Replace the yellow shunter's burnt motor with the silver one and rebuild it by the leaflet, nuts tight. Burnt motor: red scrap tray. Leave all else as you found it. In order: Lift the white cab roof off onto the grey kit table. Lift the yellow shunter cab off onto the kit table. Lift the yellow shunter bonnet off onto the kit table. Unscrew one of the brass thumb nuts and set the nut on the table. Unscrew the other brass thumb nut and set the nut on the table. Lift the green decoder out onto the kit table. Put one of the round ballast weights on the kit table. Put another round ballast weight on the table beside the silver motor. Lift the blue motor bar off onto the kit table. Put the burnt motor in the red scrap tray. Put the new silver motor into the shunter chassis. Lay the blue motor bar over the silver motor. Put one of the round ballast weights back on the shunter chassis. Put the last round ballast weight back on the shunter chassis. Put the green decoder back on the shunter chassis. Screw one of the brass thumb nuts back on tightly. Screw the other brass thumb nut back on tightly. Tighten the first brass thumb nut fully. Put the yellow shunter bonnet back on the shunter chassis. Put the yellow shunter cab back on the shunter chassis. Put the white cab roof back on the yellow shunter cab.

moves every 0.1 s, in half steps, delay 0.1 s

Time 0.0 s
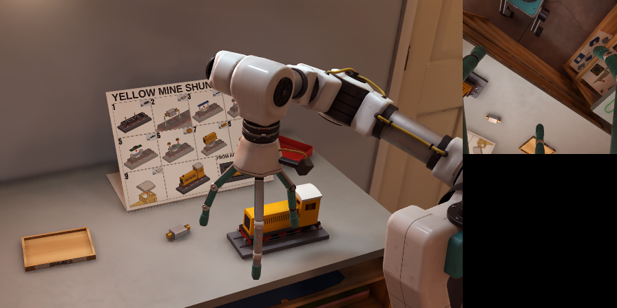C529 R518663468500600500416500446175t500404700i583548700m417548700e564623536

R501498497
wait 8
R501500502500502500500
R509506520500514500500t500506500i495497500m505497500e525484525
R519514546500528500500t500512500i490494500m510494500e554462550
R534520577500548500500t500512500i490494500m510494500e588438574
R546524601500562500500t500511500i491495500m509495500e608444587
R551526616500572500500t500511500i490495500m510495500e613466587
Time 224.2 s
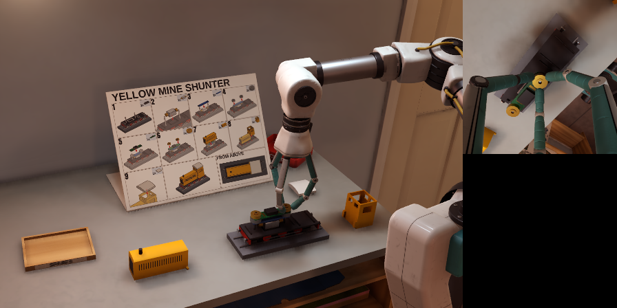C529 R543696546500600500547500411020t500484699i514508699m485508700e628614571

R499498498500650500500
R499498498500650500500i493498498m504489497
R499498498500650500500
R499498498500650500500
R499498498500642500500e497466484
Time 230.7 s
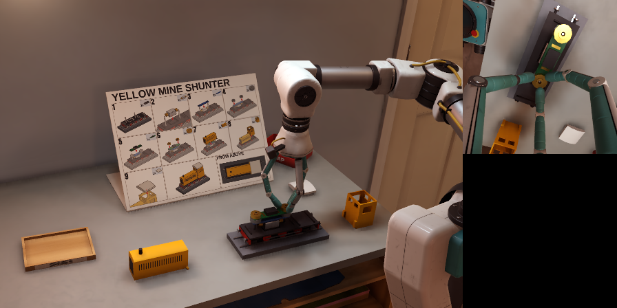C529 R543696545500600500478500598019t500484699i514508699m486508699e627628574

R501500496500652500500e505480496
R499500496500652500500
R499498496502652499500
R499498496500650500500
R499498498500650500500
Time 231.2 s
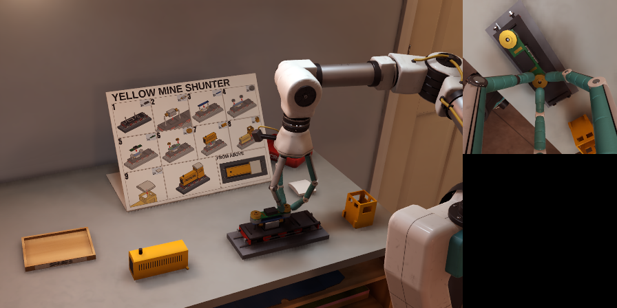C529 R543696545500600500573500569019t500484699i514508699m486508699e627624573

R499500498500650500500e505482496
R499500498500652500500
R499500496502652499500
R499500496500652500500
R499500496500652500500e504476494
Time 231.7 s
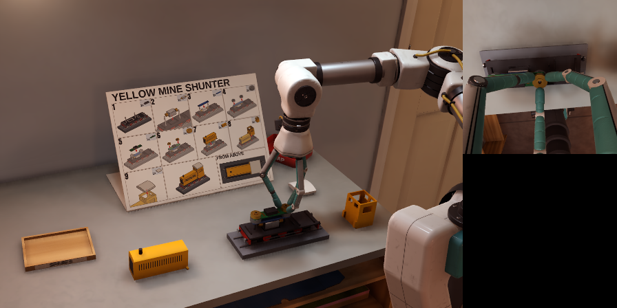C529 R543696545500600500596500473019t500484698i514508699m486508699e628620572

R499500496500650500500
R499498496500650500500
R499500496500650500500
R499500498500652500500e499474490
R499500498500652500500
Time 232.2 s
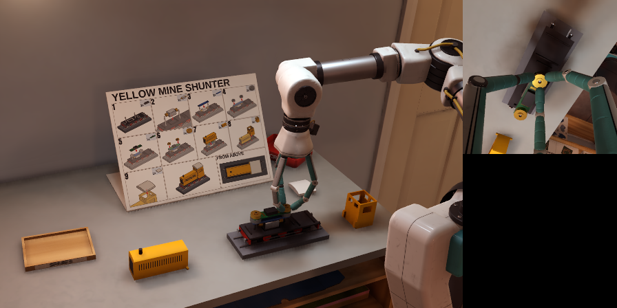C529 R543696545500600500527500404019t500484698i514508699m487508698e628615571

R499500498500652500500
R499500498500652500500
R499500498500650500500e503470489
R499500498500644500500
R499500498500606500500
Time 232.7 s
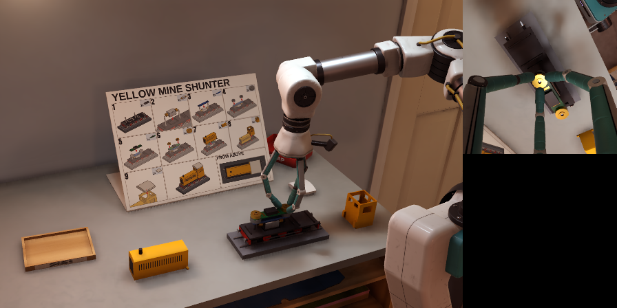C529 R543696545500600500431500427019t500484698i514508699m486508698e627609569

hold
R499500498
hold
R499500498500502500500
hold
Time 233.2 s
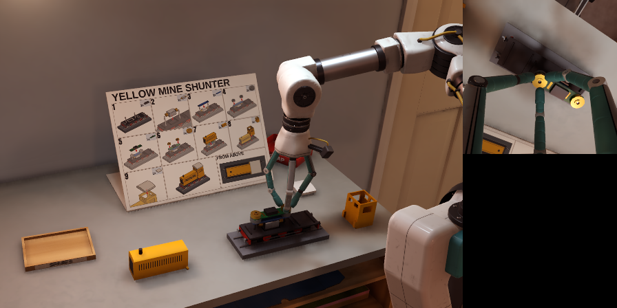C529 R543696545500600500410500457019t500484698i514508699m486508698e627606567

hold
R499490498t500505499i493497498m506496498
R499484498500490500500t500499500i499500500m500500501
R499482498500450500500i501500500m499500500
R499488496500402500500t500497500i503501500m497502500
R499494496500364500500t500496500i505503500m496503500e504530513
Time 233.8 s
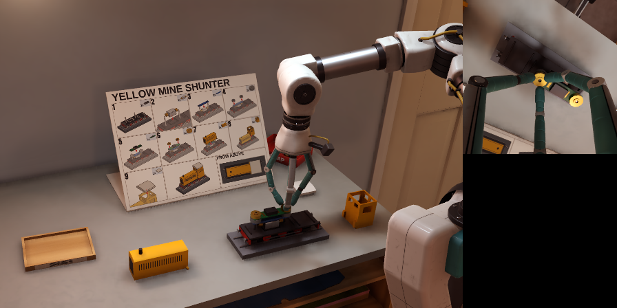C529 R543695546500600500412500452017t500484698i512508698m487507699e628606567

R499498498500344500500t500496501i504503501m496502501
R501496497502338499500i503502501m497502501
R501498497502338499500t500498501m498501501
R499498498502338499500e504532513
R499498496500338500500
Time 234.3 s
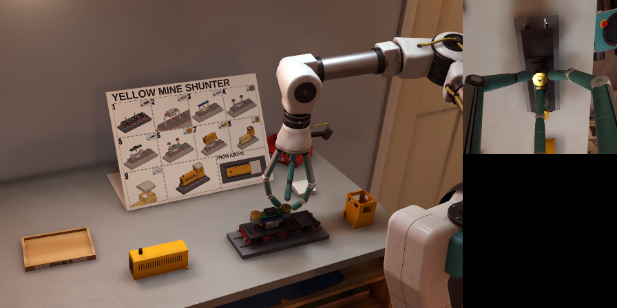C529 R543694546500600500493500400029t500479699i518511699m482510699e628612570

R499498496500336500500
R499498496500336500500
R499498498502336499500e499530509
R499498498502336499500
R499498496500336500500e502520506
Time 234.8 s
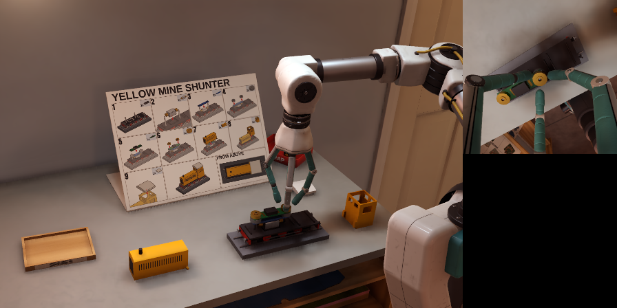C529 R543694545500600500586500450029t500479700i518511699m482511699e628618572

R499498496500336500500
R499498498500338500500
R501498497500338500500
R499498498500338500500
R501500497500336500500e502524506
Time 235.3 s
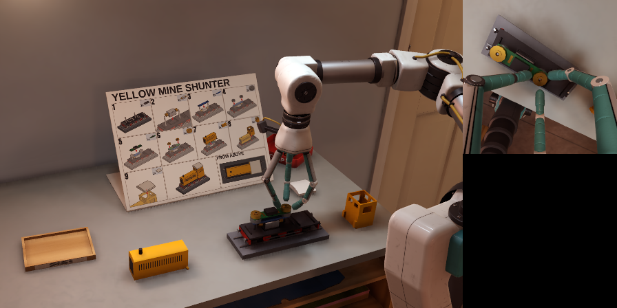C529 R543694545500600500584500555029t500479700i518511699m482511699e627622573

R499498496500336500500
R499498498500336500500
R499498498500336500500
R499498498500338500500e501520504
R499498496500338500500
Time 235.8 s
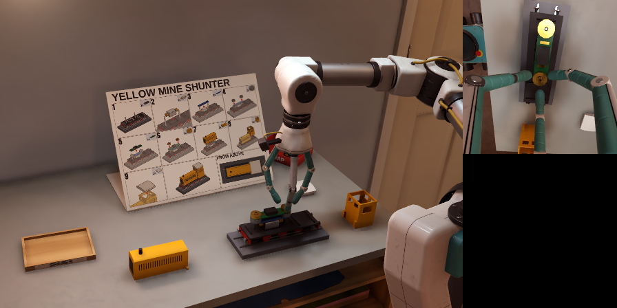C529 R543694546500600500487500599029t500479700i518511699m482511699e627627574

R499498496500338500500
R499500496500336500500
R499504498500344500500e503516503
R501508497502386499500
R499508498502434499500
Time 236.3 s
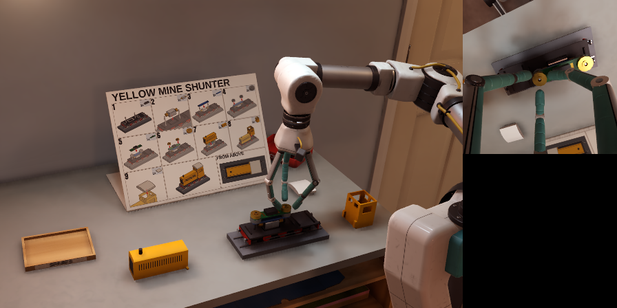C529 R543695545500600500406500534029t500479700i518511699m482511699e626631574

R499508496
R499506496
R499504496500498500500
hold
hold
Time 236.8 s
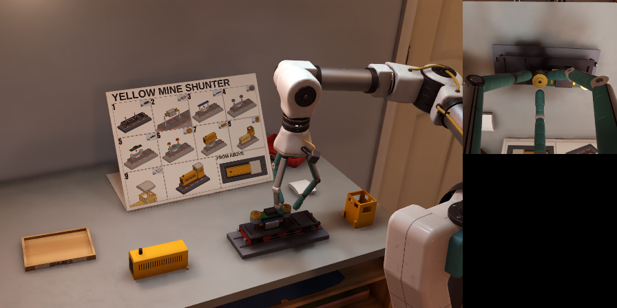C529 R543696545500600500400500505029t500479700i518511699m482511699e626631575

hold
Rt500503500i498498500m502499500
Rt500505500i496497500m504497500
Rt500505500
Rt500505500i496498500m504497500
Rt500502499m502499499
Rt500506498i492496497m508496497
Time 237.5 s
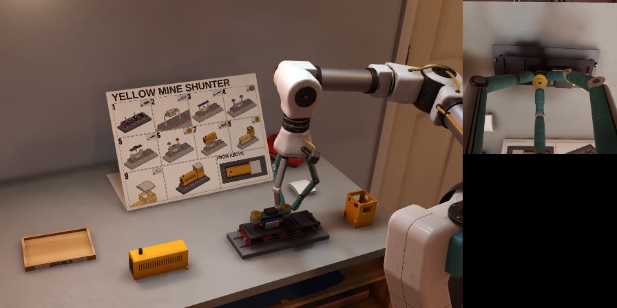C529 R543696545500600500400500505020t500484699i514508699m486508699e626631575

R499498498t500510496i487493495m513493495
Rt500511496i486492494m514492495
R499498498500508500500
R499498498500546500500
R499498498500590500500
R499498498500626500500m513491495
R499498496500644500500
R499498496500650500500e508486499
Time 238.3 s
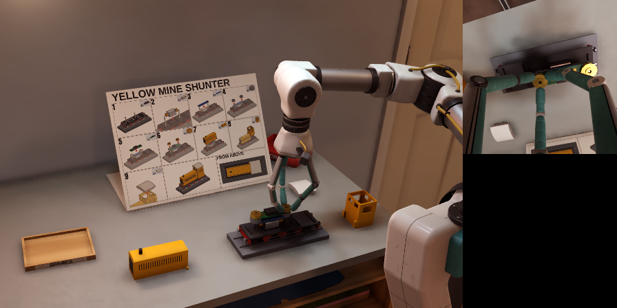C529 R543696545500600500409500541019t500484699i515507699m487509699e626631575

R499498496500652500500i485495495m511490495
R499496496500652500500i484497495m511489495
R499498498500652500500
R499498498502652499500
R499498498502652499500e508480498
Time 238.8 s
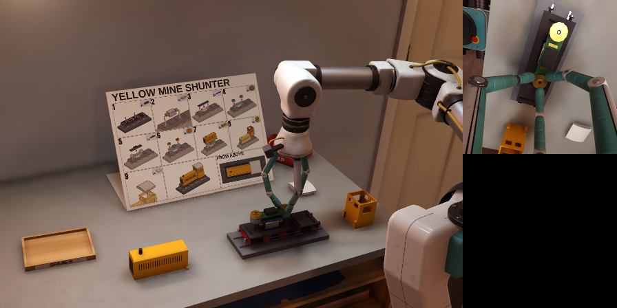C529 R543696545500600500487500599019t500484699i514508699m486508699e627628574

R501498497500650500500
R501498497500650500500i487493495m514492495
R501498497500652500500
R499500498500652500500
R499500496500652500500e505480496
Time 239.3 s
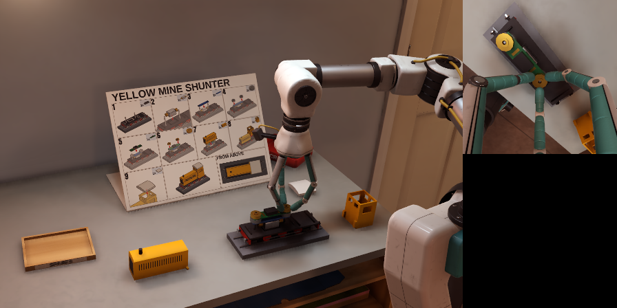C529 R543696545500600500578500562019t500484699i514508699m486508699e627625574

R499500498502652499500
R499498498502652499500
R499500498502652499500
R499498498500652500500
R499500496500650500500e504478494
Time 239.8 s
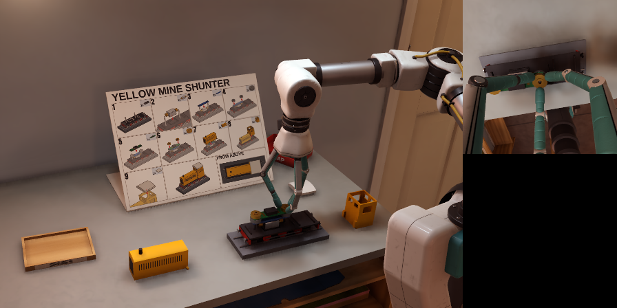C529 R543696546500600500593500464019t500485698i514508699m486508699e627620573

R499500496500650500500
R499498496500650500500
R501500496500652500500
R499500498500652500500e506476494
R499500498500652500500
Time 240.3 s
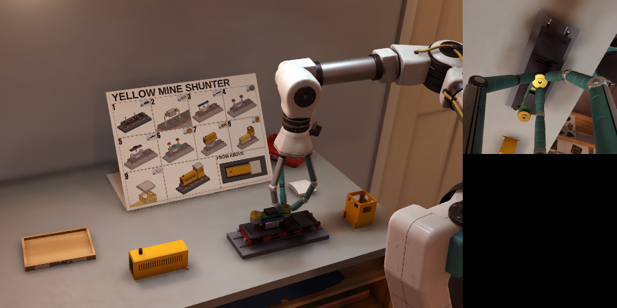C529 R543696545500600500518500402019t500485698i514508699m486508699e628616571

R499500496500652500500
R499500496500652500500t500509498i485494495m512490495
R499500496500644500500e503472491
R499498496500606500500
hold
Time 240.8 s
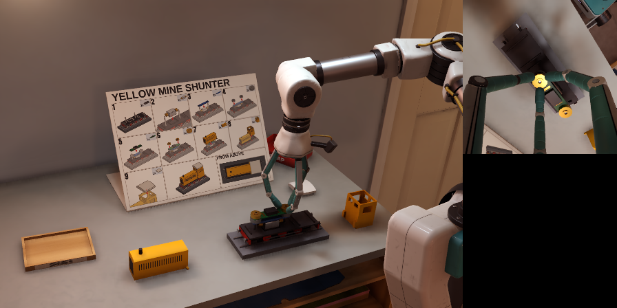C529 R543696545500600500425500434019t500484699i514508699m486508699e627610569

hold
R499500498500508500500t500508498i488495496m512493496
Rt500505499i492497498m508496497
hold
hold
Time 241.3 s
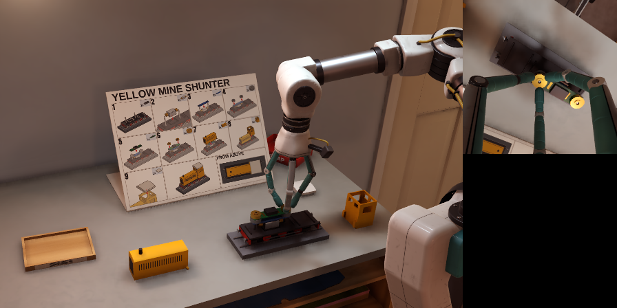C529 R543696545500600500410500456019t500484699i513508699m486508699e627608568

R499490498t500503499i496498498m504497498
R499482498500492500500t500501500i499500500m500499500
R499482498500450500500t500499500i501500500m499500500
R499488498500402500500t500497500i502501500m498502501
R499494498500362500500t500495500i505503500m496503500
R499498498500346500500t500496500e502532512
